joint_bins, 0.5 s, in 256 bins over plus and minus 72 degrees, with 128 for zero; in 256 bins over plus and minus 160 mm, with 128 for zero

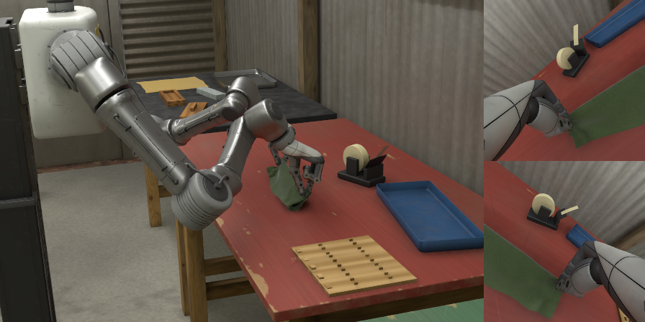R joints 30 30 -47 112 11 -89 62, 614 -137 50, -1 0 -100, 100 -6 -1, 0, tips 17 41 135, 18 57 136, 7 48 68, -11 47 60. L joints 25 16 -32 107 6 -88 38, 631 125 50, -1 1 -100, -100 7 1, 0, tips 17 -42 135, 18 -58 136, 7 -48 68, -11 -47 60. Torso joints 751. Base. Camera 49 -1749 680, 23 92 -31, 97 -25 -4

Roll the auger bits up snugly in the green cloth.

131 126 127 114 129 139 127 0 128 128 128 128 128 128 128 128 128 128 128 128 132 127 128 113 129 139 127 0 128 128 128 128 128 128 128 128 128 128 128 128 128 128 128 128
